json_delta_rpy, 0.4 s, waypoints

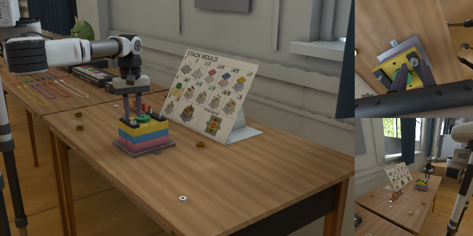R 566 -127 139, 0 -1 -100, -100 -8 0, 27. Base. Camera 384 -1382 564, 24 91 -33, 96 -26 -2

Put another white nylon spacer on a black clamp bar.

{"arm": {"position": {"x": 12.5, "y": -68.8, "z": 8.1}, "rotation": {"roll": 0.0, "pitch": -0.1, "yaw": -9.1}, "grip": 0.40}, "base": {"forward": 0.1, "left": 0.0, "turn_left": 0.0}}
